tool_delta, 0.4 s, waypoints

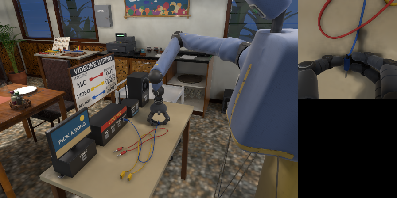R 46 746 1195, 0 100 6, -100 0 5, 16, tips 0 -20 158, 15 19 159, -15 18 160. Base. Camera 747, -1 42 91, 100 3 0

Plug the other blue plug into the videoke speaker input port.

R500499503500499500495t500499501i500496502m500498500 B500500500
